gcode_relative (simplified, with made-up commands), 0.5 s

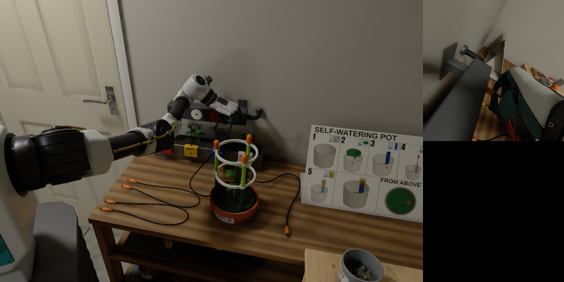R 390 -749 224, -3 -25 -97, -60 -77 22, 0, tips 15 39 105, 19 54 108, 6 45 63, -10 44 56, -22 42 51. Base. Camera -561 -291 823, 79 -30 -54, -36 -93 0

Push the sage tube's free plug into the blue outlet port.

G91 G1 X-8.0 Y1.4 Z-0.1 A0.1 B0.1 C0.0 S0.0
M100 (base) 0.6 -0.3 0.1
